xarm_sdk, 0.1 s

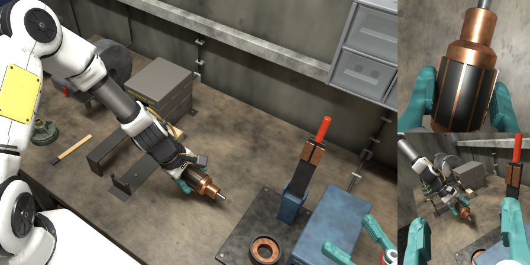R 370 -239 303, 41 91 -7, 91 -41 -3, 72. L 448 115 71, 29 -38 -88, -94 6 -34, 53. Camera 38 -188 813, 55 38 -75, 58 -82 0
right.set_servo_cartesian([370.4, -238.9, 302.8, -157.9, -85.7, 43.6])
right.set_gripper_position(850)
left.set_servo_cartesian([448.4, 114.9, 71.0, -158.9, -20.1, -101.2])
left.set_gripper_position(631)

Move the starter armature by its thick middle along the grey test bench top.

right.set_servo_cartesian([370.4, -238.2, 302.8, -159.1, -85.7, 44.7])
left.set_servo_cartesian([400.0, 113.4, 72.9, -155.4, -20.1, -103.4])
left.set_gripper_position(508)
